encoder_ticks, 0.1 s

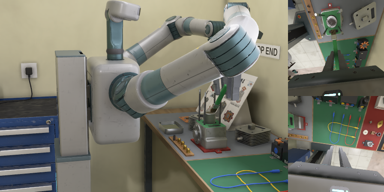R joints 140 61 -103 126 -52 101 -112, 385 -308 1168, 0 0 -100, -2 -100 0, 24. L joints 120 27 -95 112 120 -70 -7, 484 -9 1118, -1 -31 -95, 100 -1 0, 17. Torso joints 651. Base. Camera -190 -1444 1428, 23 95 -21, 97 -24 0
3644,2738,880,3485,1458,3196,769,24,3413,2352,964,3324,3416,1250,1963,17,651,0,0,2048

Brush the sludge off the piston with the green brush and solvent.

3644,2738,880,3485,1459,3196,769,24,3412,2356,964,3326,3415,1250,1963,0,651,0,0,2048
